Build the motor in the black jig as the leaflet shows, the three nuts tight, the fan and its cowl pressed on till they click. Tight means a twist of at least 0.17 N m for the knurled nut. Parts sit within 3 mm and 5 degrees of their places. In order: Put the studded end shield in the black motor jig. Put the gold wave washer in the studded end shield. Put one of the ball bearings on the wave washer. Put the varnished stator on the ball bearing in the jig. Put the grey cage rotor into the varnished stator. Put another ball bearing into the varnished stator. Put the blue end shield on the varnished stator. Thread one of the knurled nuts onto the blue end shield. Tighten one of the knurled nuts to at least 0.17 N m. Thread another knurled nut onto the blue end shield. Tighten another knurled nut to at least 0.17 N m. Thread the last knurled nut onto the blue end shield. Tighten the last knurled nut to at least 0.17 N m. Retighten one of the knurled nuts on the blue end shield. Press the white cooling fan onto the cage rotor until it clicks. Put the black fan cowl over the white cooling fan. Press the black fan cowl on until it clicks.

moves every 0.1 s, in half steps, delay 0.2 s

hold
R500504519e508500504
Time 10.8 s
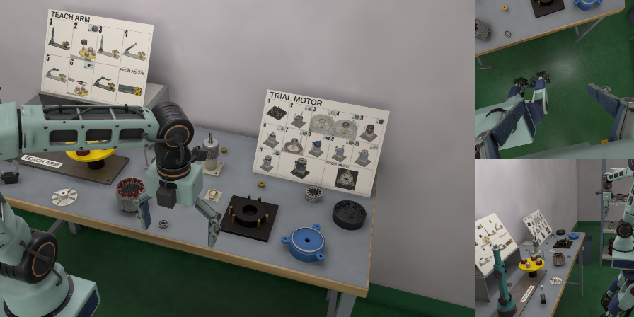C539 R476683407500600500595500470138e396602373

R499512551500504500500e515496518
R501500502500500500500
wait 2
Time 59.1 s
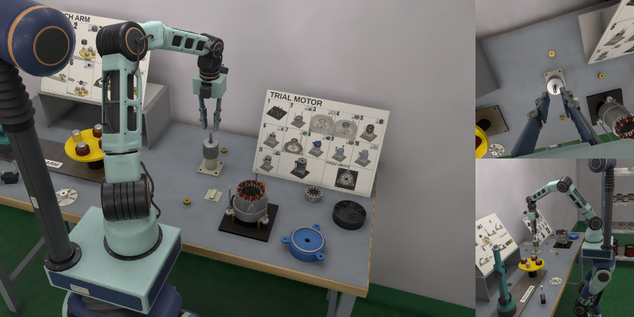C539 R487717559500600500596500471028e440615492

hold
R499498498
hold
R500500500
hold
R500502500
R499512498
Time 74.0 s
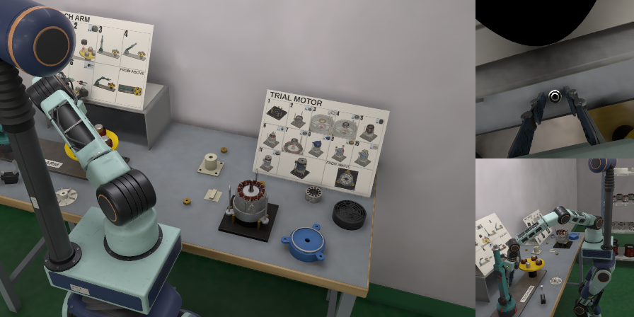C539 R363760595507597524596500471046e386657503

hold
hold
hold
hold
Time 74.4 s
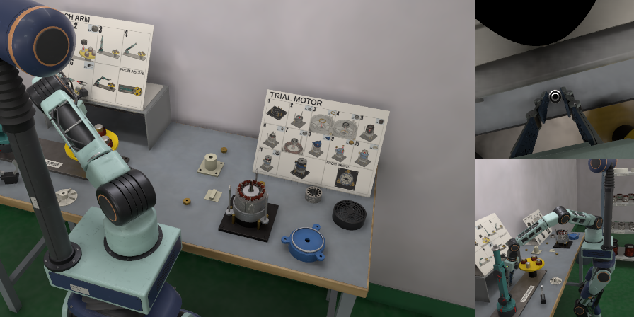C539 R363760595507597524596500471031e386657503

hold
R499484496
R500466494498500501500
R503454490496500501500
R506450487494500502500
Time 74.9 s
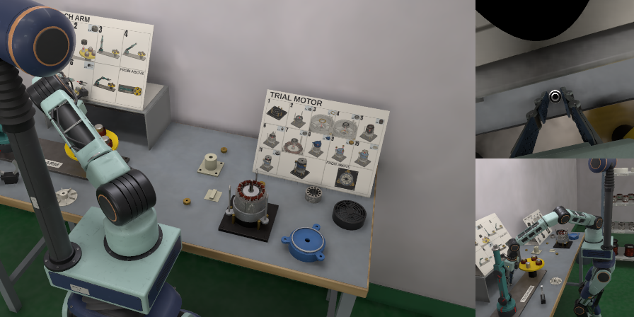C539 R363758595507597524596500471031e386655502

R508440482492500501500
R513428478490498501500
R522420477490498501500
R534414475488500502500
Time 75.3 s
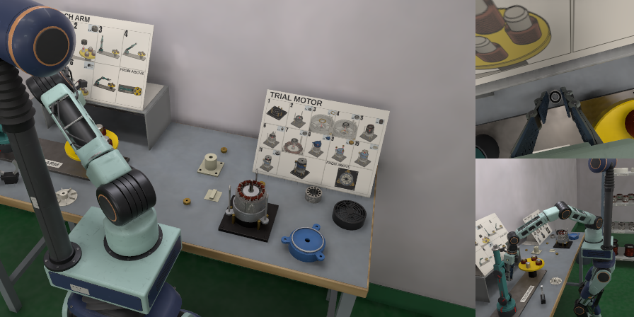C539 R365746592506598520596500472031e390646500

R547414471488500502500
R560420466488500502500
R574432463490500501500e537442472
R583446460492500501500
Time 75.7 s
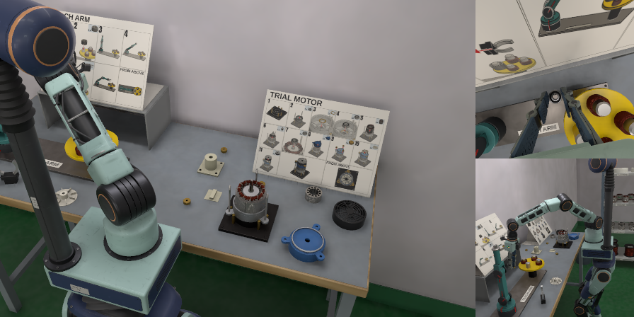C539 R373728586504599513596500473031e398633496

R587464452492500501500
R591478446494500500500
R594486443494500500500
R591488444
